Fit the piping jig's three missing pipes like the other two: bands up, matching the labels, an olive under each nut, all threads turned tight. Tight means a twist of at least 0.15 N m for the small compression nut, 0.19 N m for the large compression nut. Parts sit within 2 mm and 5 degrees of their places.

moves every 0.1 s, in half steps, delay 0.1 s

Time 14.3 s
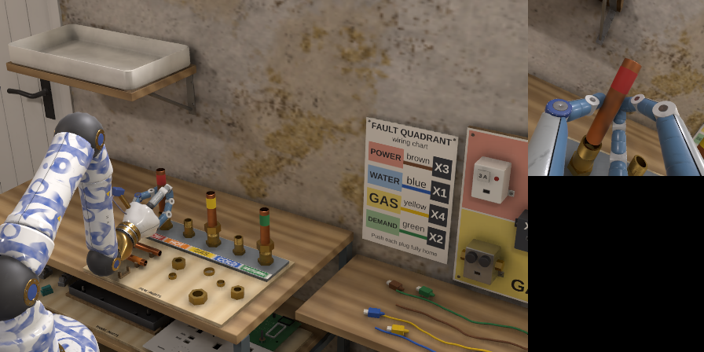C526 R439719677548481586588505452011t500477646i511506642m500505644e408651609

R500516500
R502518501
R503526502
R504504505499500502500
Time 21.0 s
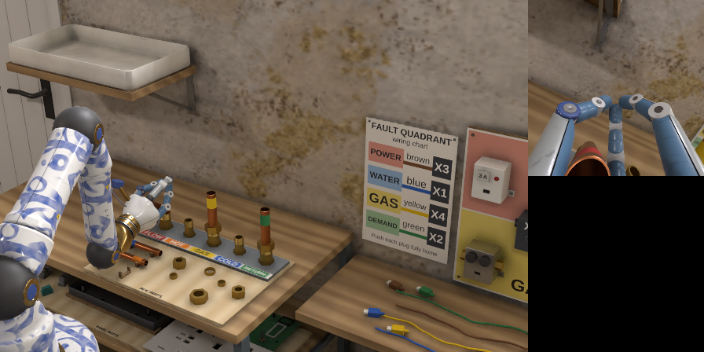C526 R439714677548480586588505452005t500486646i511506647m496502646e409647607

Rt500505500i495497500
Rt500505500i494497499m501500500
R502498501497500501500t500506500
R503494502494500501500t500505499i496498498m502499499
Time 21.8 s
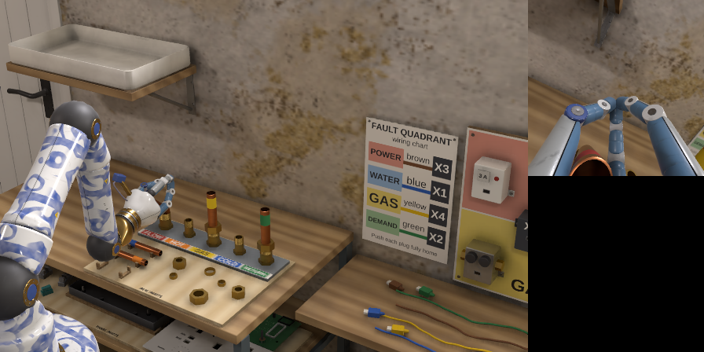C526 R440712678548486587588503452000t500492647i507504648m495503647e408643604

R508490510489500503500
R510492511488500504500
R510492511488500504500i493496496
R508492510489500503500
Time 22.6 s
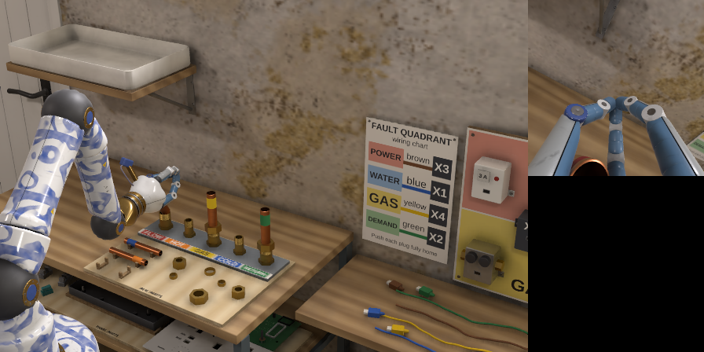C526 R443710682548499587587500452000t500491647i507503647m495503647e407635598

Ri494497497
Rm505497497
hold
R501498503t500504498i495497497
R504496505
R505494508
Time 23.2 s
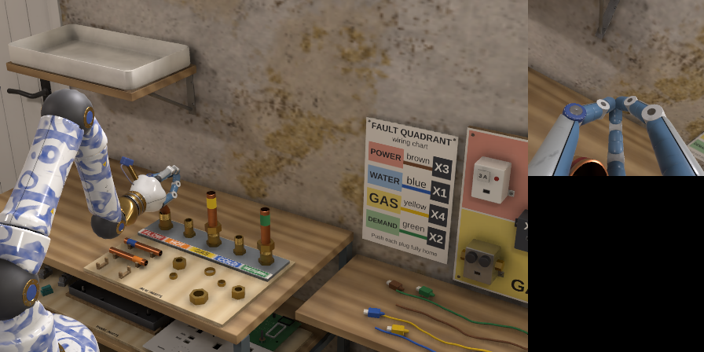C526 R444710682548500588588500452000t500491647i507503647m495502647e407635598

R506494509m504497497
R506494509
R508494510
R507496511
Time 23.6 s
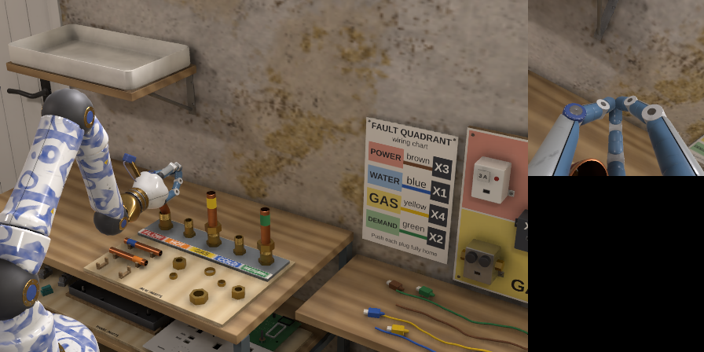C526 R445708684548500587587500452000t500491647i507503647m494502646e408634597

R507498511
R506498509
R506498509
R506500509
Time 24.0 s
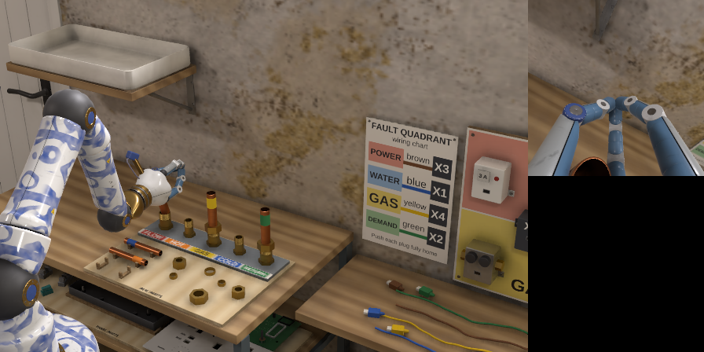C526 R446708687548500587587500452000t500491647i507503647m494502646e408635598

R506502509
R506502506i496497497
R504500505
R504500505m504497498
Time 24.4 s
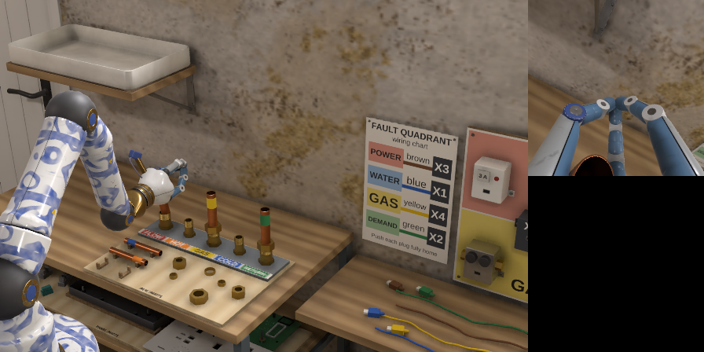C526 R448708688548500588588500452000t500491647i507503647m494502646e409636598

hold
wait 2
R501500498
R504500498
R507500497
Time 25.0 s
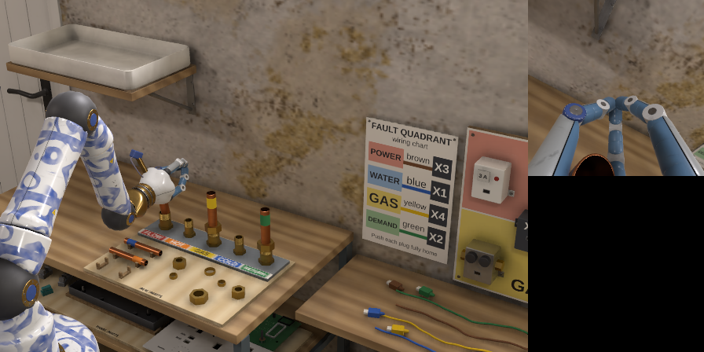C526 R448708689548500588588500452000t500491647i507503647m494502647e409636598

R507500497t500503498
R506500494
R506498494m503497497
R505498496
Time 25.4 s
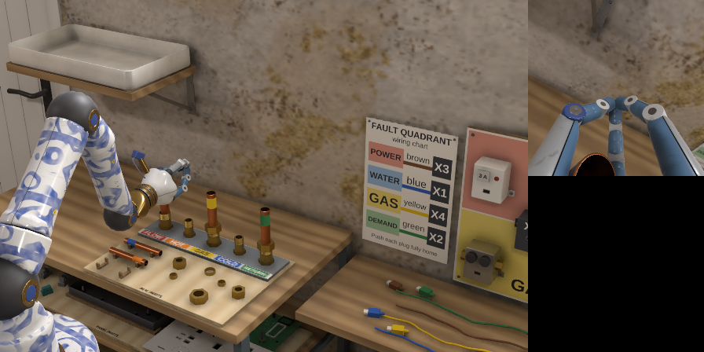C526 R449709688548500587587500452000t500491646i507502647m494502647e410636598

hold
hold
R499500502
R495502504
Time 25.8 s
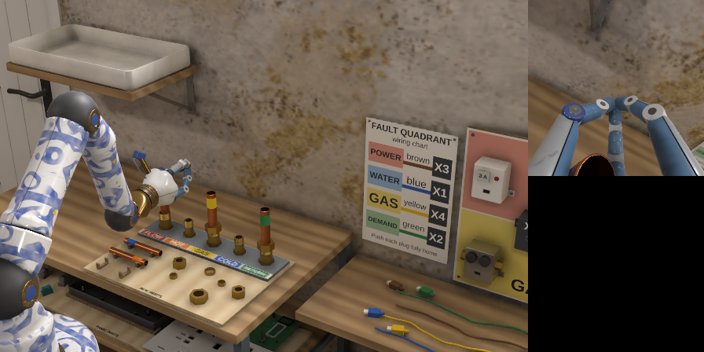C526 R450708688548500587587500452000t500491646i507502647m494502646e410636598

R492502505
R492502505
R495502504
R496502502
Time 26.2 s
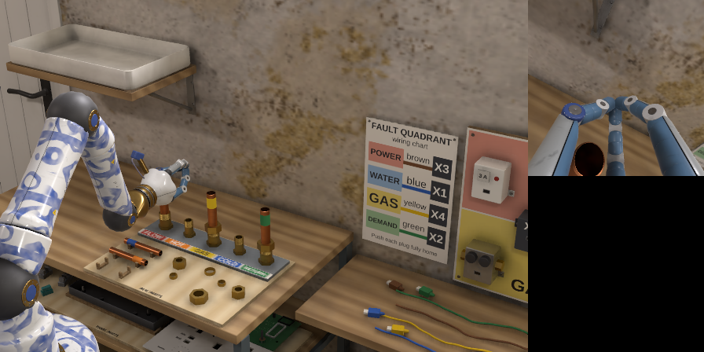C526 R449709689548500588588500452000t500491646i507502647m494502646e409636598

R496500502
R497500501
hold
hold
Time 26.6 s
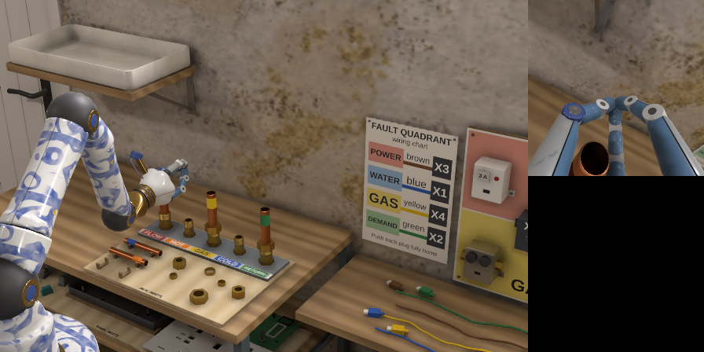C526 R448709689548500588588500452000t500491646i507502647m494502646e409637599

hold
hold
Rt500501499i498499498m501499499
R499500497t500491500i508505500m490505501
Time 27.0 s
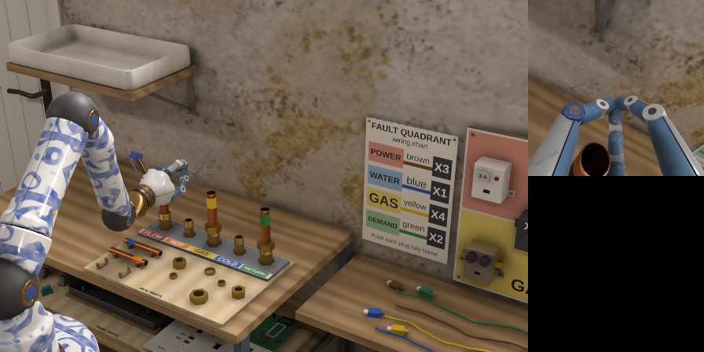C526 R448709689548500588588500452000t500491646i507502647m494502646e409637599

R496502495t500482500i520511500m479512501
R494504494t500477501i522513501m477513501
R493504496t500484500m484510500
R493504496i508505500
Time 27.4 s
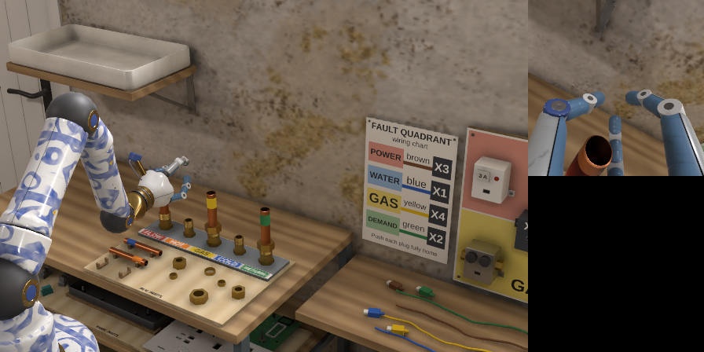C526 R447710688548500588588500452041t500471647i525512647m475513647e409637599

R494504494t500498500i502502500
R494502494m500501500
R494502494t500501500
R494504494
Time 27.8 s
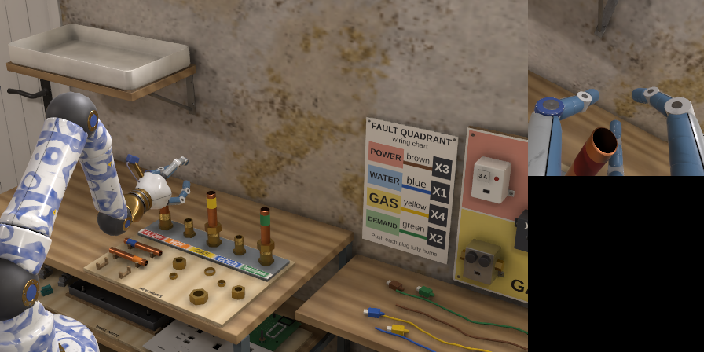C526 R446711687548500588588500452051t500467647i529516647m471516646e409637599

R493506493i499500500
R491508492m501500500
R490508489
R491508488
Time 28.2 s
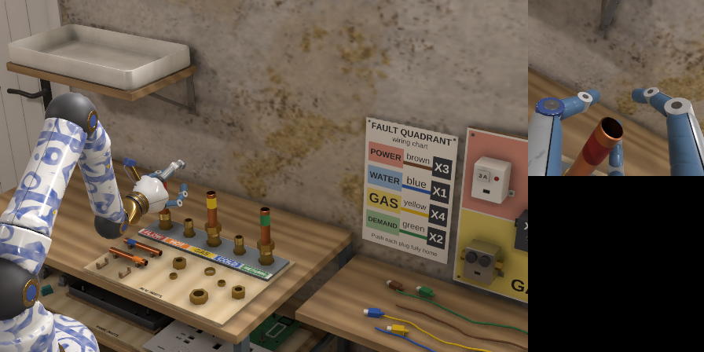C526 R444712685548500588588500452049t500468646i528516647m472516646e408637600

R491510485
R491510485
R488510481
R488508478
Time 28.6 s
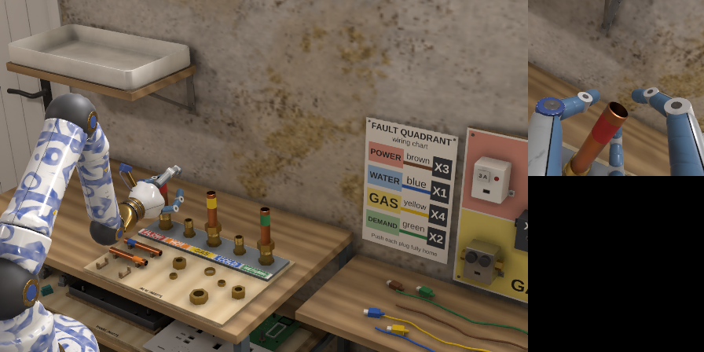C526 R442714682548500588588500452049t500468646i528516647m472516646e408638600

R487506475
R487506475
R490506482
R493502489e492500502
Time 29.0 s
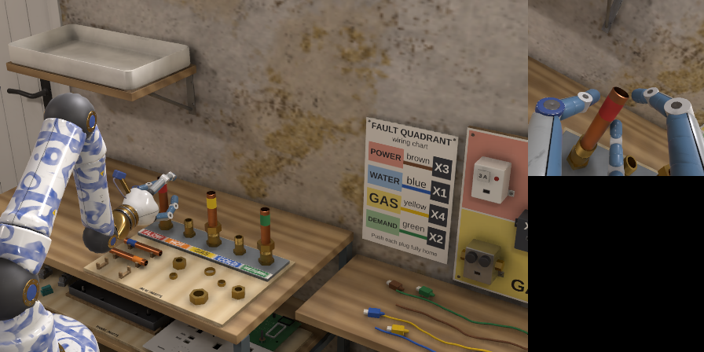C526 R439716677548500588588500452049t500468646i528516647m472516646e408638600

R497502493e493498500
Re497500501
hold
hold
Rt500502500i497499500m502499500
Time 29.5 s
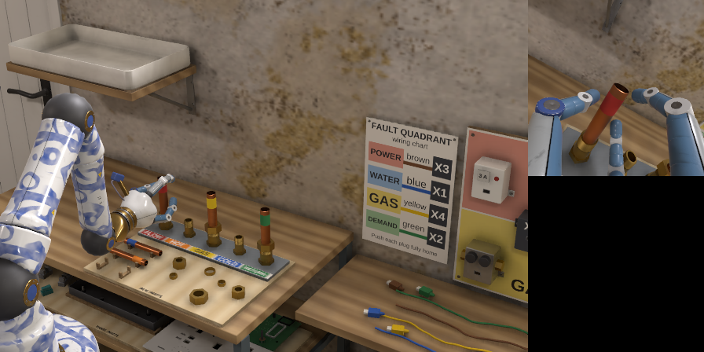C526 R438716676548500587587500452049t500468646i528516647m472516646e406638600

Rt500505500i495498500m504498500
R498500499m504498500
Rt500504500i496498500m504498500
Rt500503499i495497498m504497499
Rt500501500i499499500m501499500
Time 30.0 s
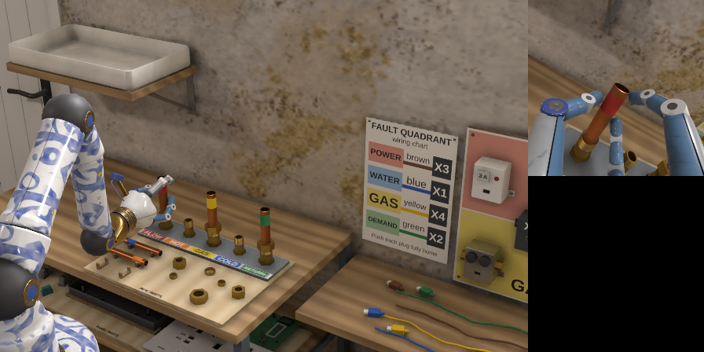C526 R438716675548500588588500452039t500473646i524514647m476514646e406638601

Rt500503499i496498499m503498499
R498498499t500506498i493496497m507496497
Rt500500501i501501500m500500501
R498500499t500498501
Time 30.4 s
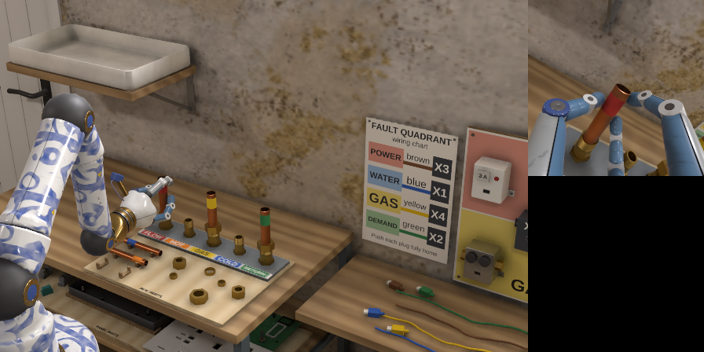C526 R438716675548500588588500452031t500476645i519511646m480512645e406638600

R498500499t500497501i501500502m499500502
Ri498498501m503498500
Rm505497500
Ri496497500m505497500
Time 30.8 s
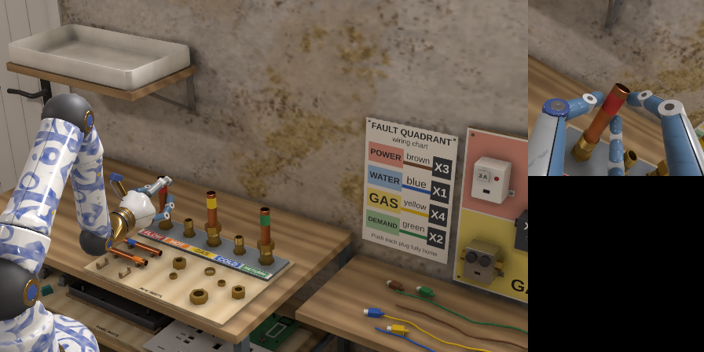C526 R438716675548500588588500452033t500473647i520512647m480512647e406638600

Ri496497500m504497500
Ri496498500m505497500
Ri495498500m505497500
Ri495498500m505497500
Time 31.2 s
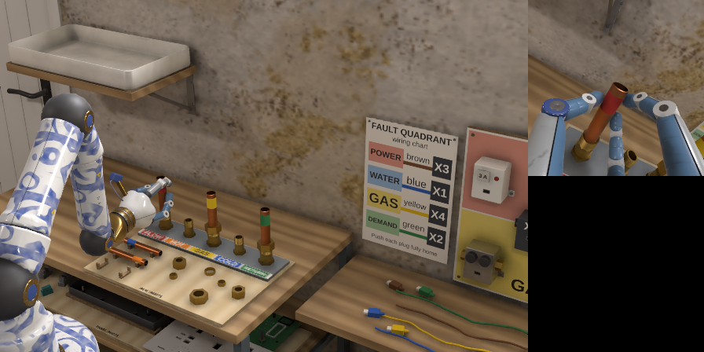C526 R438716675548500588588500452027t500473647i516509647m484509647e406638600

Ri495497500m506496499
Ri495497500m506496499
Ri495497500m506496499
Rm506496499
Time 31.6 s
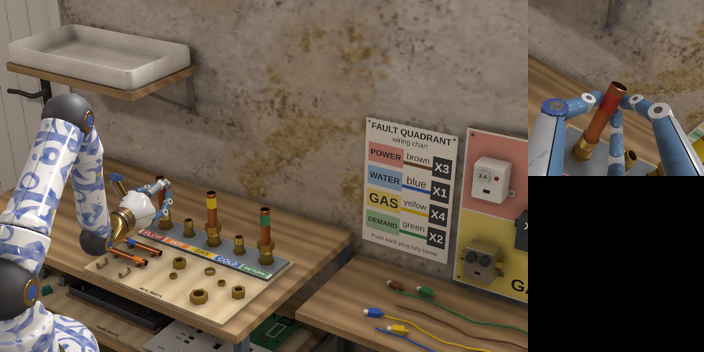C526 R438716675548500588588500452020t500472647i511507647m489507648e406638600

Ri500499499m506495499
Rt500506498i495496496m505495496
Rt500510496i490493493m509493493
Rt500514495i486491491m512491490
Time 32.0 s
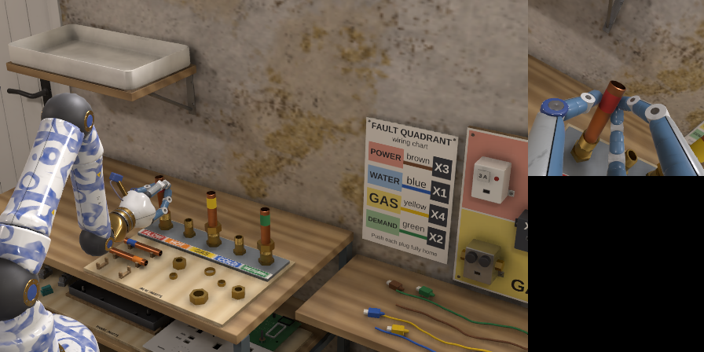C526 R438716675548500588588500452016t500471647i508505647m493505648e406638600

Ri488492493m511491492
hold
R498502499
Rt500512496
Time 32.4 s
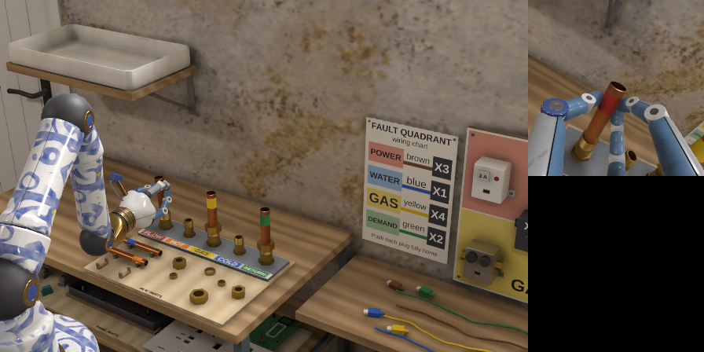C526 R438716675548500587587500452013t500473646i506504646m494505646e406638600

hold
R500502500
Ri490491493m510490492
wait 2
Rt500506498i495496497m505495497
R500500500t500501500i499500500m500500501
Rt500499500i501501500m499501500
Rt500499500i501501500m499501500
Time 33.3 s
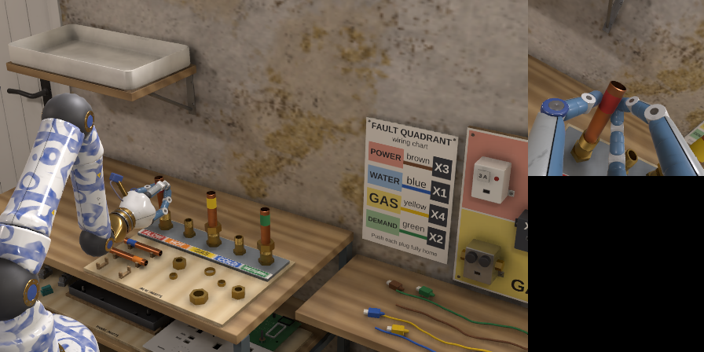C526 R438716675548499587587500452014t500472647i507505646m494506647e406638601

Rt500498499i502500499m498500499
R498498499t500498499i502501499m497501499
R493496489t500492500i513506500m487506499
R486496477496498500500t500497500i511505500m487505499
R481500467483498497500i511505501m486506500
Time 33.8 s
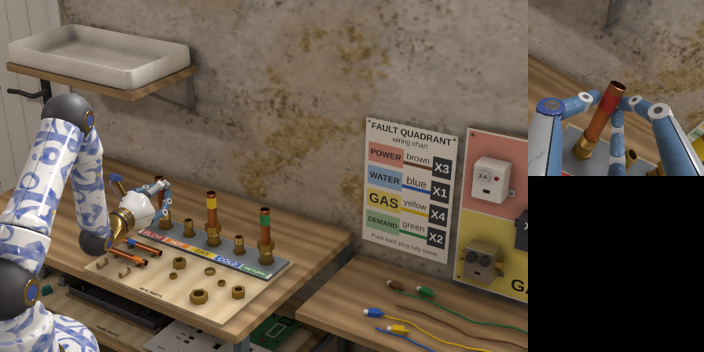C526 R437716674548500588588500452024t500468646i511507646m490508646e406637600

R479504466472496492500t500503500m493503501
R481508474458492488500t500504500m498501501
R486510484446490485500t500504500
R489510488443486486500t500505500
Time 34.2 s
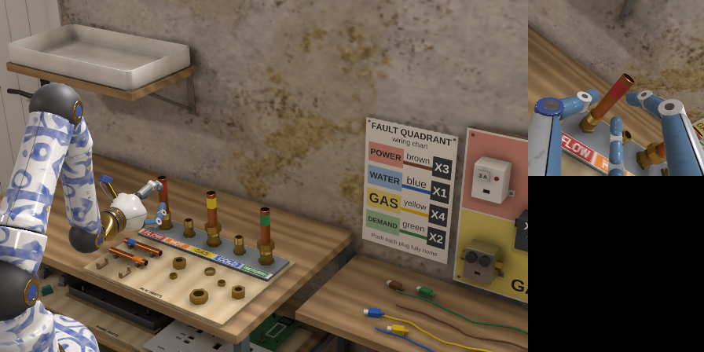C526 R433717668545515588589485457039t500468646i521512646m478513646e402629593

R492508490443482486500t500505500
R493506493442478487500t500505500
R493504493443476490500t500503500
R493504493443474490500
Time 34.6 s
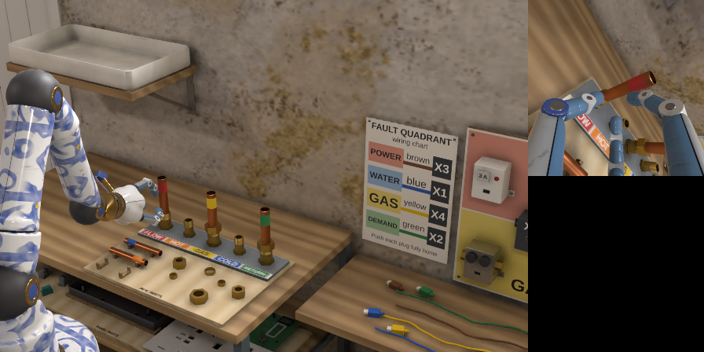C526 R430721666538546580590461480035t500474646i522512646m479513646e397618581

R495506492444470491500
R494506494447468495500
R497506493447468498500
R496508491446466499500
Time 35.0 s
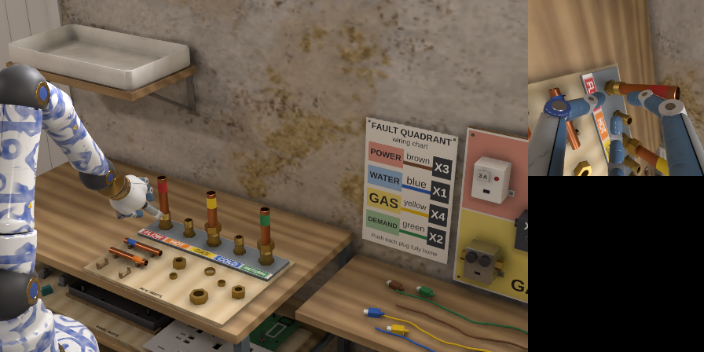C526 R429723664526573563587454518034t500475646i522512646m479513646e394615574

R497510486448464501500
R496512483448464503500
R496514483450464504500
R497518479451462507500
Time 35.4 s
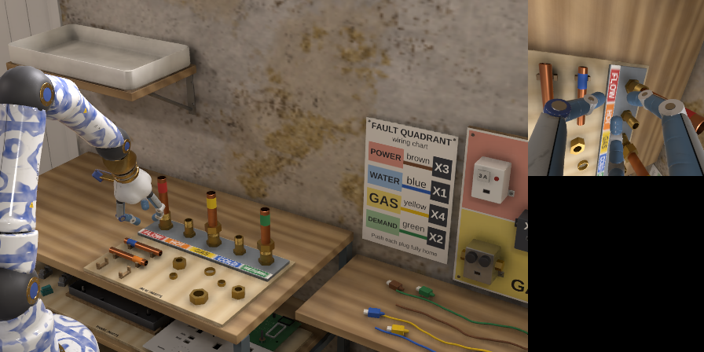C526 R427725660512593535577469556034t500475646i522512646m479513646e396617578

R495520478454464509500
R496518481464472508500
R495514485475482506500
R497508493486492503500
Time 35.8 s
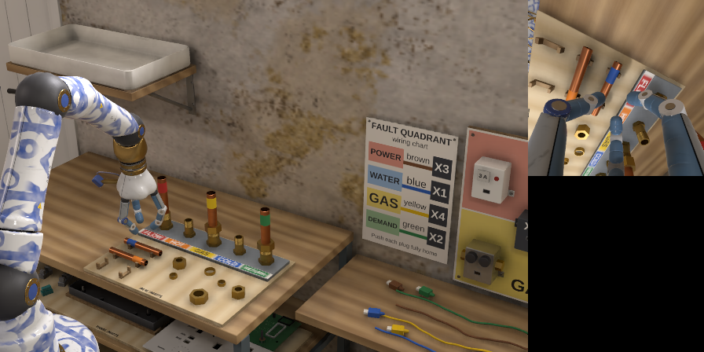C526 R426728655501600506560494580034t500475646i522512646m479513646e401623586

hold
R498500499
hold
R500500500
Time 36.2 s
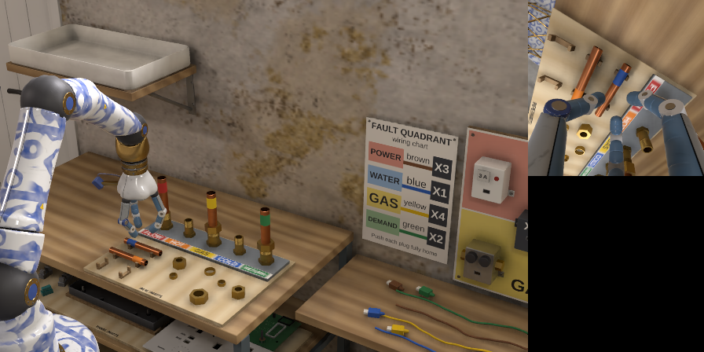C526 R426729654500600500557500582034t500475646i522512646m479513646e402625588

R503508499
R502518497
R503530495
R503538495498498499500
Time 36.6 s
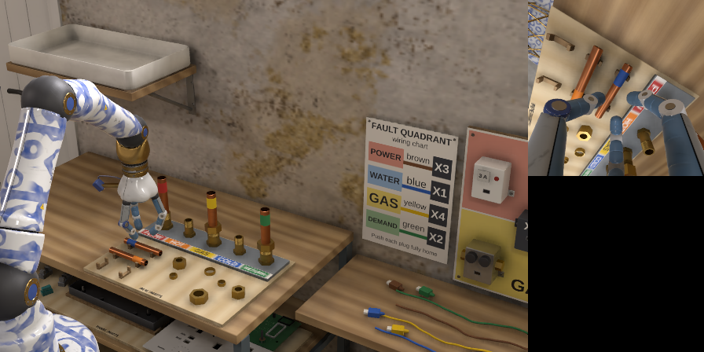C526 R426731653500600500557500582034t500475646i522512646m479513646e402625589

R502538497
R501530498500500500500
R499518497
R500508500
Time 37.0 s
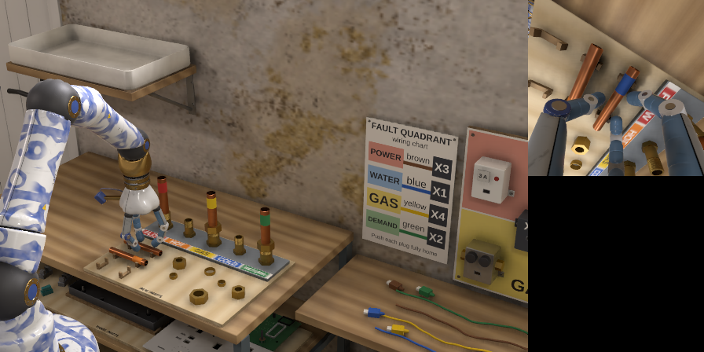C526 R426739653500600499557501582034t500475646i522512646m479513646e403628592

hold
hold
Rt500502500i498499500m502498500
Rt500504500i496498500m504497500
Rt500504500i496498500
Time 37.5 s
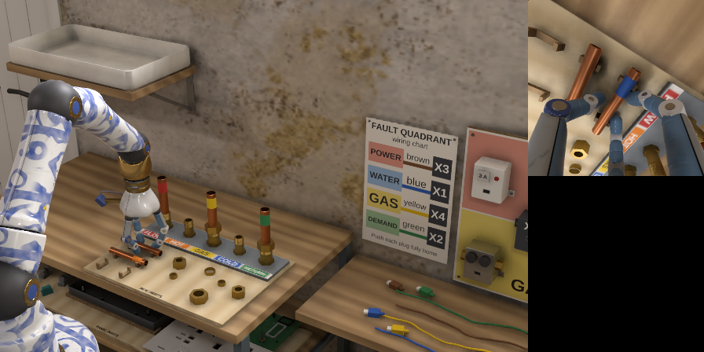C526 R426740653500600499557501582032t500476646i521512646m479512646e403628592

Rt500504500i496498500m504498500
Rt500504500i496498500m504498500
Rt500504500i496498500m504497500
Rt500504500i496497500m504497500
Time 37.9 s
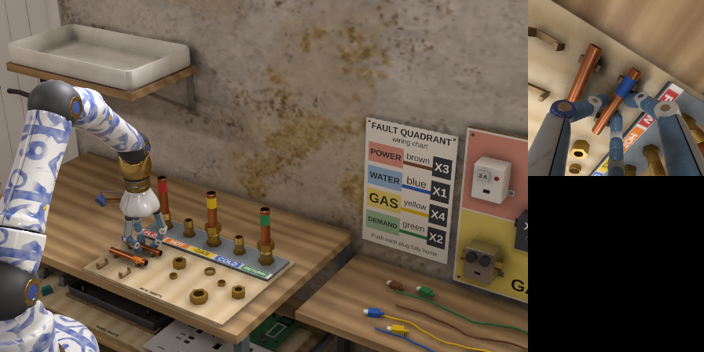C526 R426740653500600499557501582023t500481646i517510647m483510647e403628592

Rt500499500i501500500m505497500
Rm505496499
Ri501500499m506495499
Rm506495499
R498500499m506495499
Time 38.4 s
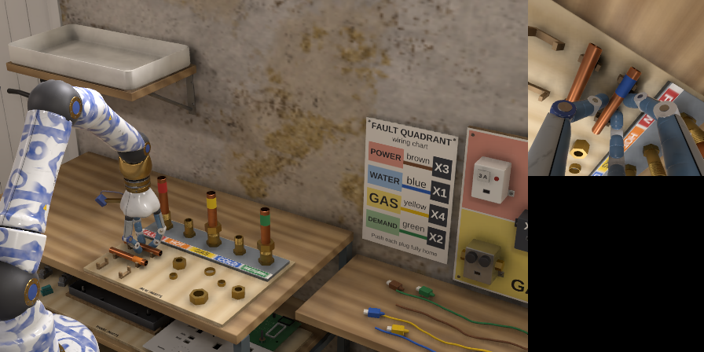C526 R427740653500600499557501582021t500480647i517510647m487509648e403628592

Rm507494499
Rm507494498
Rt500501499m504495497
Rt500509496i489494495m513490491
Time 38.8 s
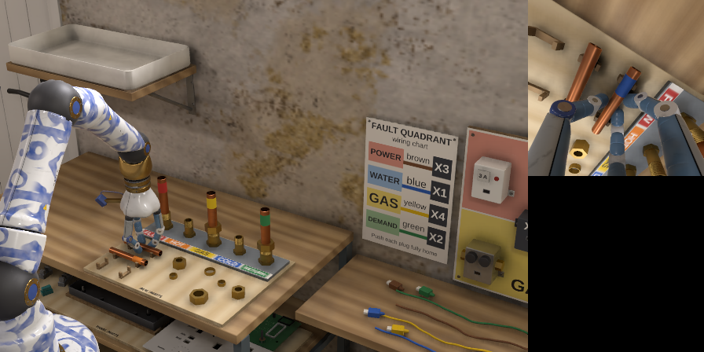C526 R427740653500600499557500582019t500480647i516510646m491508649e403628592

Rt500517492i480488488m522484483
Rt500521489i476485483m526481477
Rt500521489i484487488m520482482
Ri483488488m518482484
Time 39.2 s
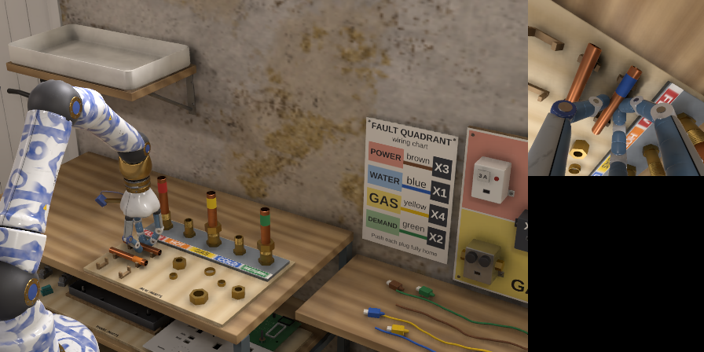C526 R427740653500600499557500582009t500482646i509507643m498507645e403628592

hold
hold
R499488497
R502476497503502499500i483487487m517481484
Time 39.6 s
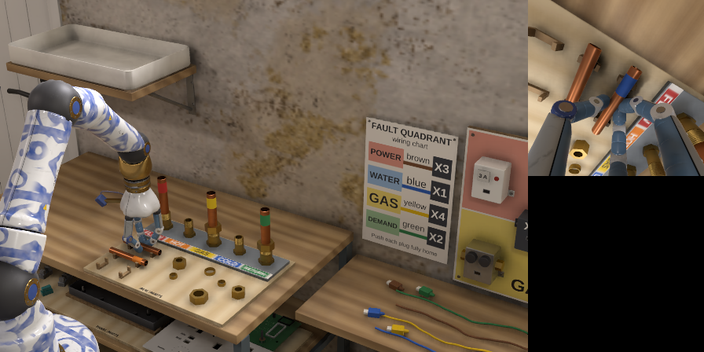C526 R426740653500600499557500582008t500483646i508507643m498507645e403628592

R512468496513510494500i483488487m521482481
R524466496524520489500
R535468493536530484500
R541474490544536483500
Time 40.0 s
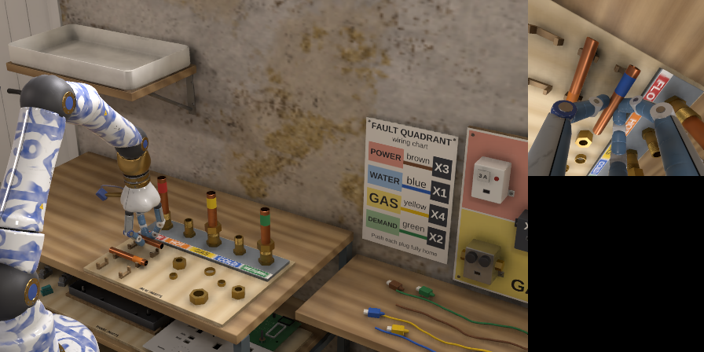C526 R429734652505600508563490577008t500482646i509507643m498507645e401623586

R545478488548538483500
R547478489551540487500
R547480489553538491500
R548480487555538492500m519483482
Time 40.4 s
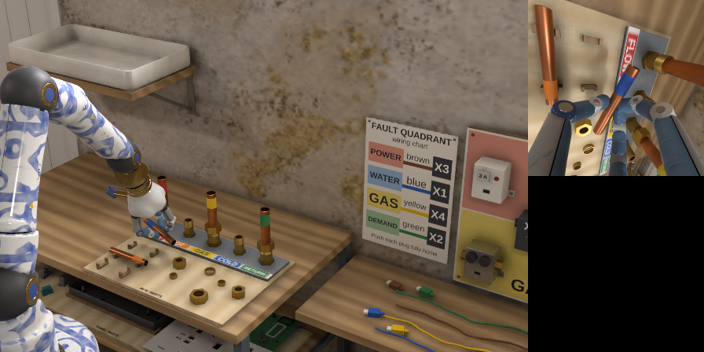C526 R439729651523590538578460548008t500482646i509506643m498507645e397616576

R551480487555538494500
R551480487555534499500
R553482486557532503500
R553482486559530504500
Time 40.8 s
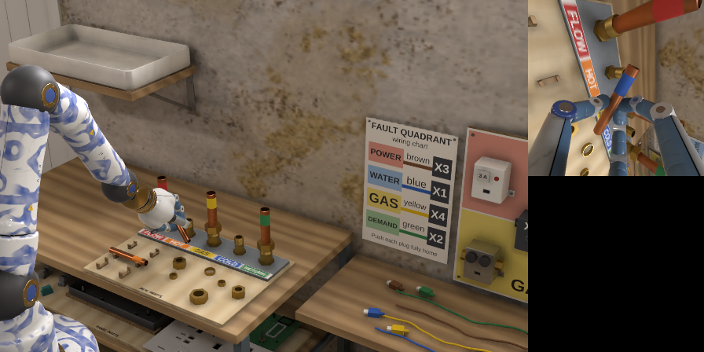C526 R450724649540568562584446505008t500482646i509506643m498507645e401614571

R555482487560528506500
R560482488560524509500e553532533
R565484486562520510500
R567484487563518513500
